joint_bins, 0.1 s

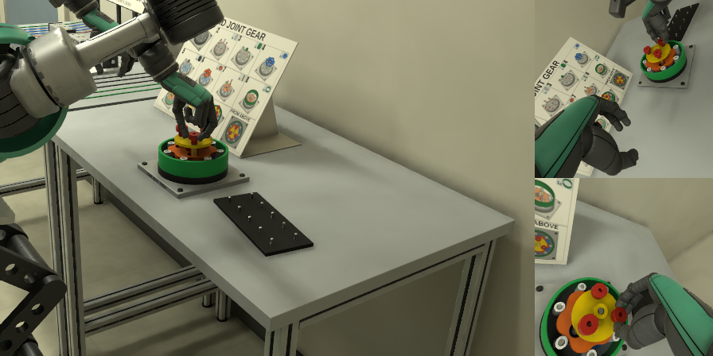R joints 126 18 -117 110 80 -88 129, 475 -46 962, 1 1 -100, 76 -65 0, 17, tips 13 31 124, 24 63 126, 6 62 125, -10 40 62, -21 39 56. L joints 122 88 -103 124 101 -62 -6, 431 262 1023, 0 0 -100, -74 67 0, 36, tips 15 -21 125, 24 -72 126, 6 -72 125, -10 -40 66, -21 -39 59. Torso joints 234. Base. Camera -217 -1182 1469, 56 71 -41, 80 -59 7

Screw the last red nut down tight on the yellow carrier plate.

124 120 129 113 142 115 150 1 128 130 127 128 128 128 128 127 128 128 128 127 128 128 128 128 128 128 128 128 128 128 97 128 128 128 128 128 128 128 128 128 128 128 128 128 128 128 128 128 128 128
